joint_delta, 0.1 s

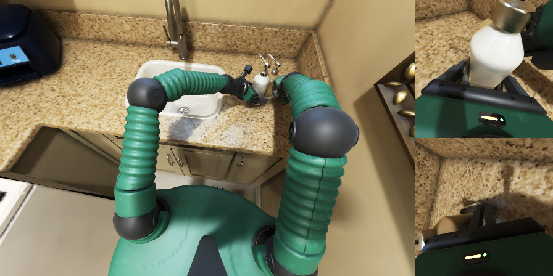R joints -17 37 -20 89 6 20 56, 705 -202 27, 60 -12 -79, -68 -59 -43, 9. L joints 10 53 43 82 14 9 -58, 693 -107 21, 52 -62 -58, -76 -64 0, 99. Torso joints 560. Base. Camera 97 15 611, 45 10 -89, 23 -97 0

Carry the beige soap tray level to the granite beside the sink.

R499489499503500505500491 L498488497502503505507478 B500500500
